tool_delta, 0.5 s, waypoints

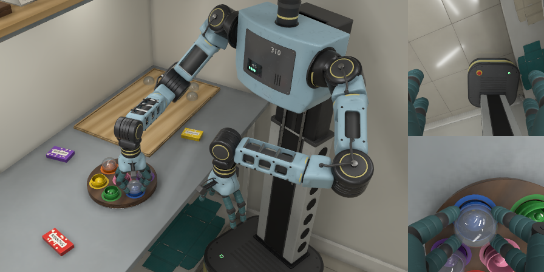R -206 1002 1087, 0 100 0, -98 0 -21, 32, tips 19 -24 130, 19 24 130, -19 24 130, -19 -24 130. L 67 917 908, 0 100 0, -64 0 77, 112, tips 19 66 131, 19 -66 131, -19 -66 131, -19 66 131. Base. Camera 1051, 1 59 80, 100 -2 0

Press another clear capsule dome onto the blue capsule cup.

R500500493500500500485t499509498i500486496m500486496r500514496 L499500499500500500500 B500500500
